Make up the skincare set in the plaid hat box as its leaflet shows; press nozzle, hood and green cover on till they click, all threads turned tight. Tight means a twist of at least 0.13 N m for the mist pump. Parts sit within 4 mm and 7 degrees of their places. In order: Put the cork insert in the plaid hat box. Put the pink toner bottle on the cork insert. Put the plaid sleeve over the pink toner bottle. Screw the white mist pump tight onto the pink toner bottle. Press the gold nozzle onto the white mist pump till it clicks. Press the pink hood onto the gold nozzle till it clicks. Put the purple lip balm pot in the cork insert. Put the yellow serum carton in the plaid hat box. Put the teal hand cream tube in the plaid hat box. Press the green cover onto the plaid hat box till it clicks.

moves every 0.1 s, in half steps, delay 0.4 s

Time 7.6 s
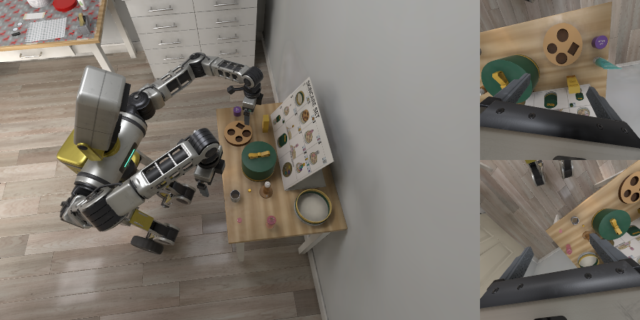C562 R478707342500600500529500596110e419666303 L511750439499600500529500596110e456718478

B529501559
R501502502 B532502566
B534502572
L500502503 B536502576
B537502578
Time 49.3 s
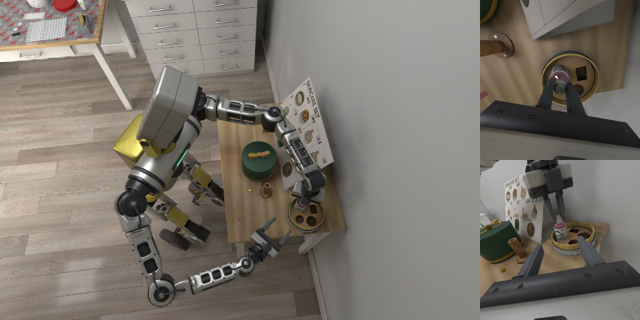C562 R542774322567518572573500432066e437753262 L564776346500600499591500459023e532722411

L501506502503602500500
L500506500502602499500e500496500
L501506502502604499500
L501506502500604500500
L501506502500602500500
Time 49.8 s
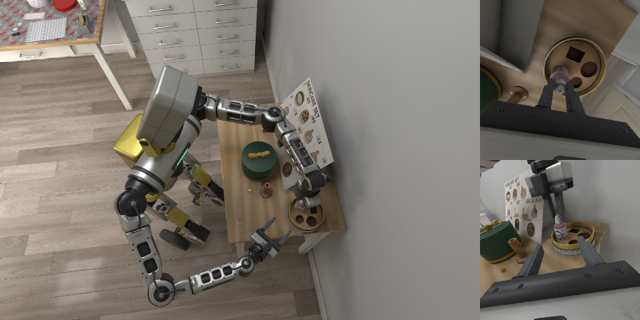C562 R542774321567518572573500432066e437753263 L564777346500600500510500400023e532722410

L500506500502596499500
L500506500502562499500
hold
L501506502500504500500
hold
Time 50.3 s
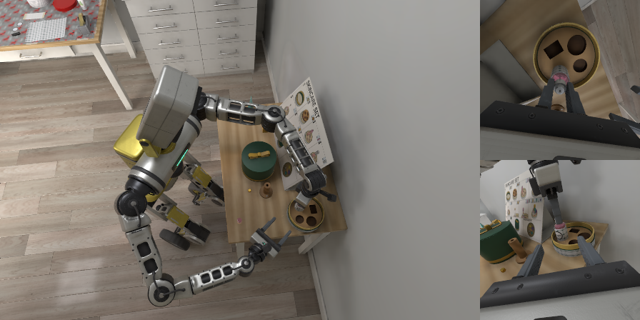C562 R542774322567518572573500432066e437753262 L564777346500600499432500427023e532722411

L500506500500500500511
hold
hold
hold
L500498500500494500500e500490503
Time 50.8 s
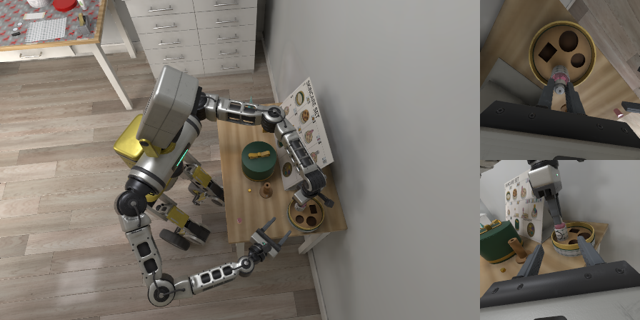C562 R542774322567518572573500432066e437753262 L564777346500600500420500440034e532723410

L500496500500456500500
L500494500500416500500
L500496500500398500500
L500498500500394500500
R500500500 L500500500500394500500e500496500
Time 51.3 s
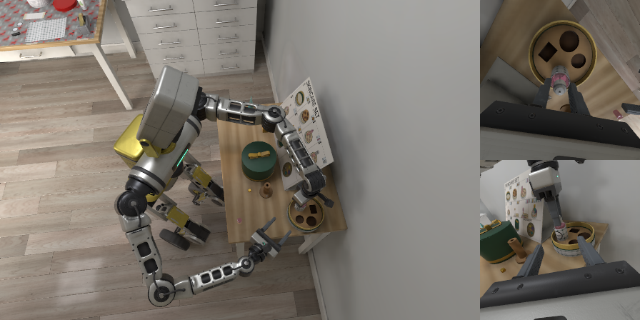C562 R542774322567518572573500432066e437753262 L564777346500600500428500430034e532721411

L500502500500394500500
L500500500500394500500
L498502501500394500500
L500500500500394500500e500496503
L500500500500394500500
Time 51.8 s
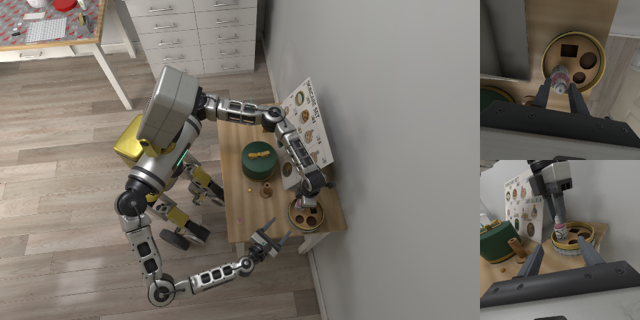C562 R542774321567518572573500432066e437752262 L564776346500600500517500401034e532721410

L500498500500394500500
L500500500500394500500
L500500500500394500500
L500500500500394500500e500494500
L500500500500394500500
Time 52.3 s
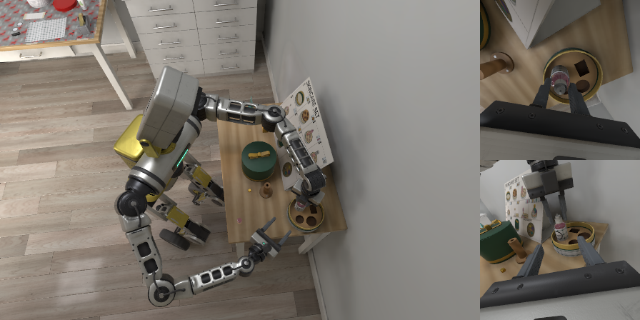C562 R542774321567518572573500432066e437753262 L564777346500600500592500460034e532722411

L500500500500392500500
L500502500500392500500
L500500500500394500500
L500500500500394500500e500494500
L500500500500394500500
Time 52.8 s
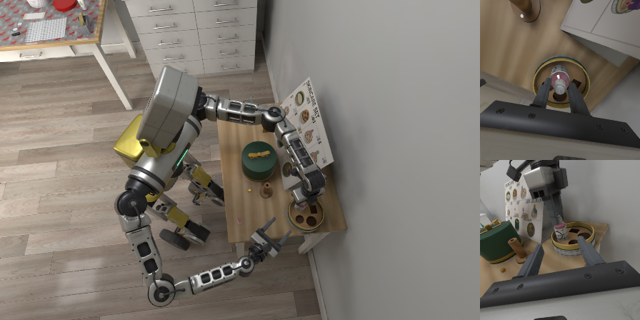C562 R542774322567518572573500432066e437753262 L564777346500600500584500555034e532722410

L500498500499394498500
L500500500499402498500
L500500500500438500500
L500500500
L500500500500496500500
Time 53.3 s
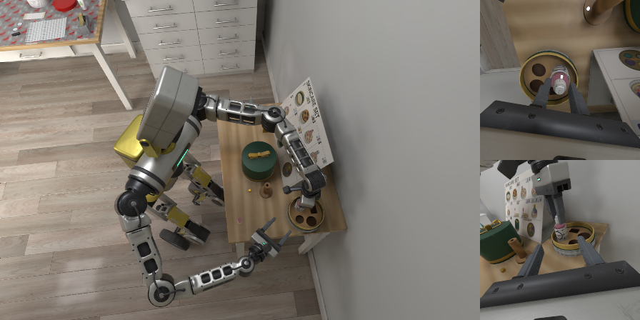C562 R542774322567518572573500432066e437753262 L564776346500600500500500600034e532722410

hold
hold
L500500500500500500466
hold
hold
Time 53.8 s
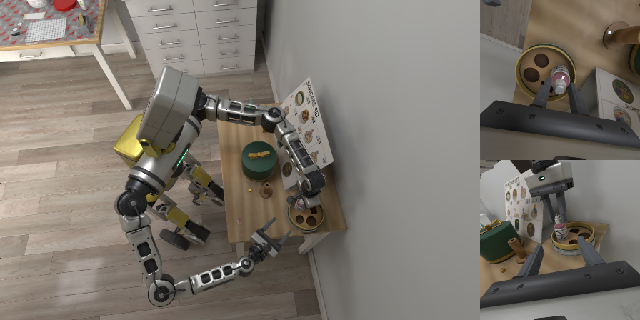C562 R542774322567518572573500432066e437753262 L564777346500600500472500596034e532722410

hold
L500500500500508500500
L500504500500546500500
L500506500500584500500
L500508500500604500500e502496499
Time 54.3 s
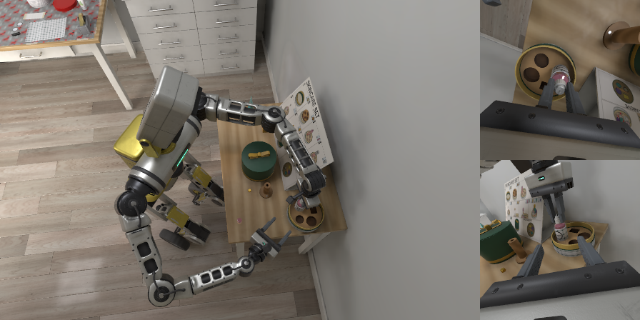C562 R542774321567518572573500432066e437753262 L564777346500600500472500596022e532722410

L500508500501608502500
L500508500501608502500
L500508500500608500500
L500508500500608500500
L500508500501608502500e500498497
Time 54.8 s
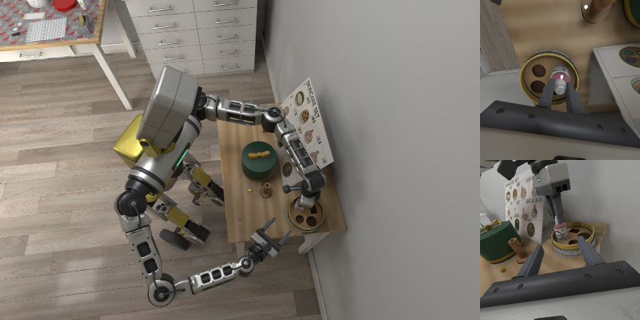C562 R542774322567518572573500432066e437753262 L564777346501600500542500591022e532722410

L500508500501610502500e500494497
L498508501501610502500
L498508501501608502500
R503502503 L498508501501608502500
R519504520 L498508501501608502500
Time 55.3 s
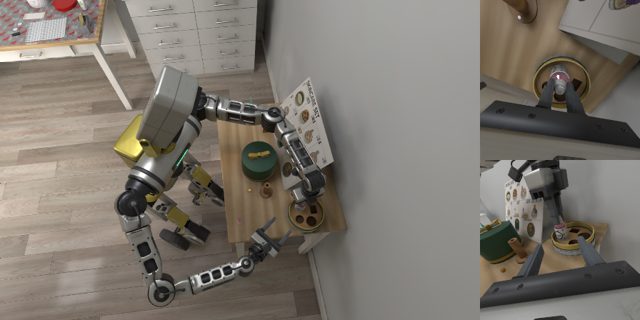C562 R542774322567518572573500432066e437753262 L564777346501600500599499513022e532722410

R539510540 L498508501501608502500e500498497
R553512557 L498508501501608502500
R558514563 L498508501501608502500
R558512563 L498510501503600500500
R554510559 L498514501503590500500
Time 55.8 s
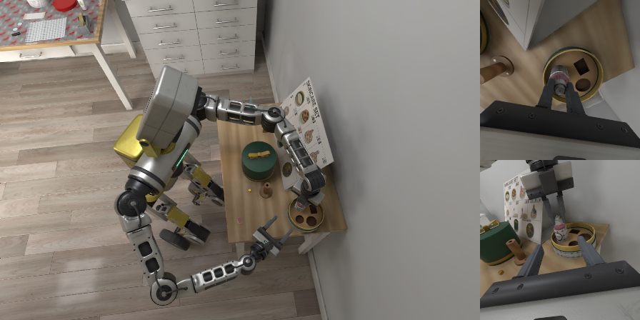C562 R546775326567518572573500432066e441754265 L564777346500600499565499424022e532722411

R548506551 L498516501501582502500
R540504542 L500518503501576502500e500504500
R531502531 L498518501501566502500
R522500523 L498518501503554500500
R512500511 L498518501502532499500
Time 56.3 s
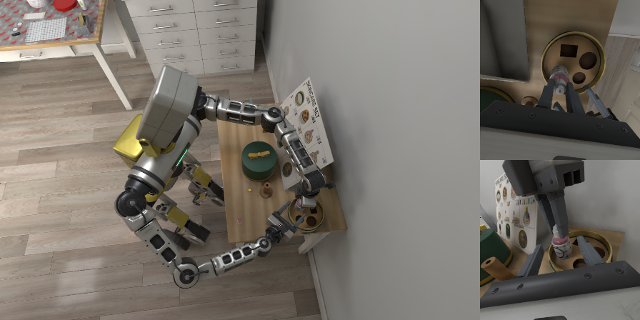C562 R559778341567517573574500432066e455756276 L564777345500600500490500401022e532722410

L498518501500514500500
R502502499 L498518501501504502500
hold
hold
hold
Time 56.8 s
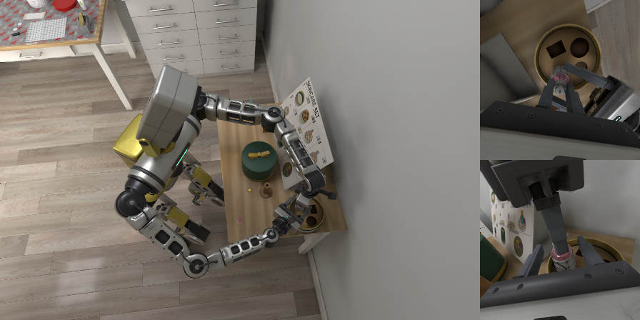C562 R565778347567518572573500432066e462756284 L564777346501600499446500416022e532722411

hold
R503502497
R504502499
R503502500
hold
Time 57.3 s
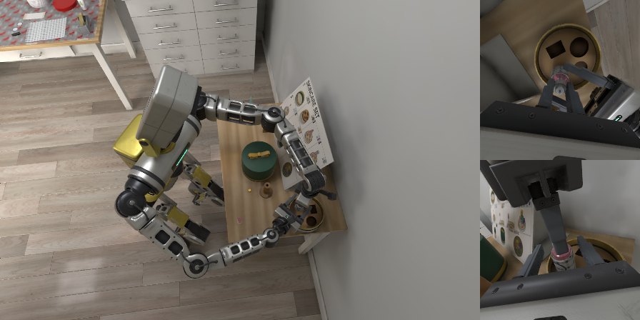C562 R565778347567518572573500432066e462756284 L564777346501600500446500416022e532722410

R502502499
hold
R502502499500500500460 L498514501
R500502500500500500460 L498508501
R500502500500500500460 L500506503
R503502497500500500490
R503502497500500500490 L498506501501510502500
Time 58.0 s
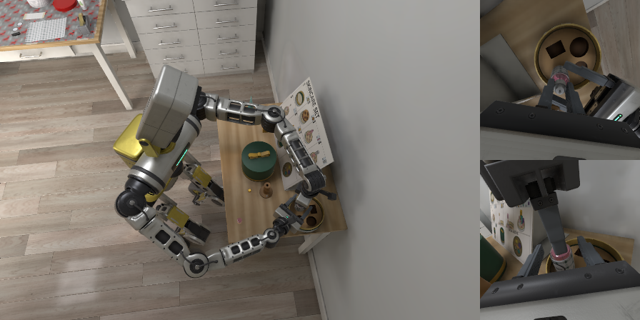C562 R566778347567518572573500432064e462756284 L564777346501600500446500416022e532722410

R503502497500502500490 L498506501501528502500
L498506501500540500500
R502502499500500500500 L498506501500542500500
L498506501503532500500
L498506501503516500500
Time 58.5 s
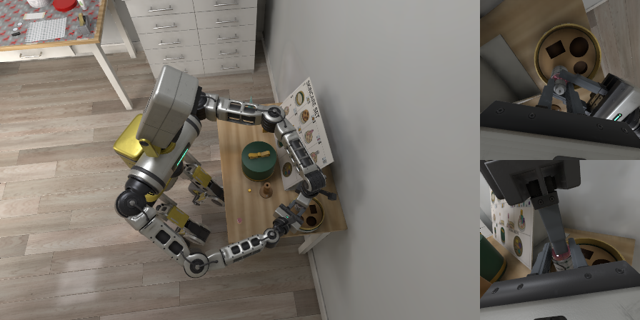C562 R566778347567517572574500432033e462756284 L564777346500600500442500419022e532722410

hold
hold
R502500499500498500529 L498506501500502500510
hold
hold
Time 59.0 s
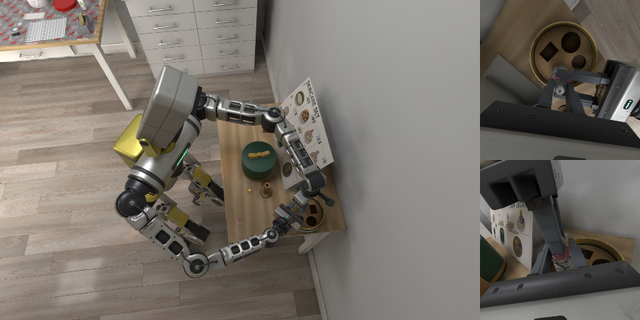C562 R566778347567517572573500432033e462756284 L564777346501600500424500436023e532722410

R500500500500500500500
hold
hold
R487498487e492492481 L500482500e500484497
R465492464 L500450500
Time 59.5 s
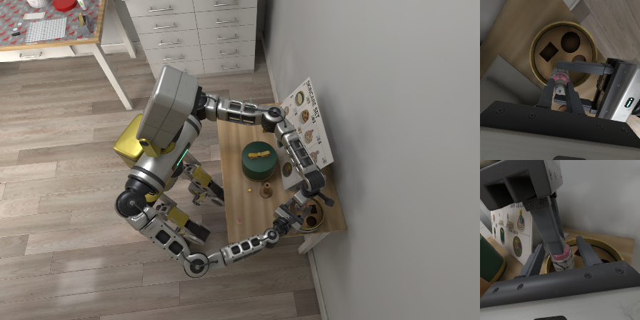C562 R566778347567517572574500432062e462756284 L564777346501600500423500436023e532723411

R446486441497500503500 L480440507500482500500
R434484430492498506500 L446460519500450500500
R429482427485494513500 L420488533500426500500
R423482426478492521500 L409506537500416500500
R421482428471492527500 L403516537500412503500
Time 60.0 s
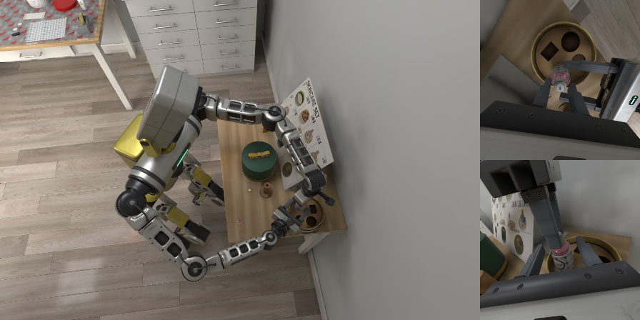C562 R561777342567518572573500432062e456754275 L564771346501600500424500435032e532718412

R423486429463490531500e480428467 L403518537500410503500e498498548
R424486431459488532500e467388470 L403520537501408502500e501496541
R424488428457490533500e477360482 L403520537500410500500e498504533
R420480423454482533500 L404528535498412501500e499512530
R415480423453470531500 L409536534500416503500
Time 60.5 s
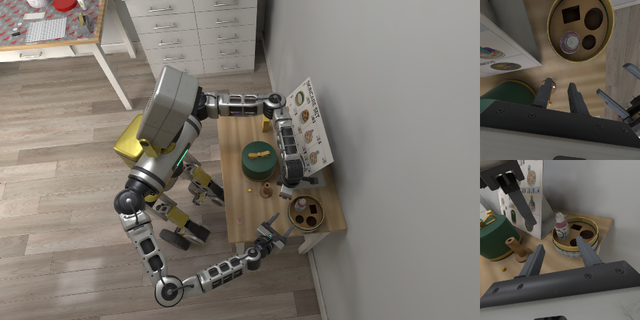C562 R541772323558542570577500436062e442732258 L541770354501600500484500401032e533719428

R413480424454454526500 L425550529500430503500
R412478422454438520500 L449564519501450502500
R415478423456422513500e491466505 L471564512501470502500
R420476426461412506500e491468505 L483552504
R427476431464406501500 L494534502500496500500
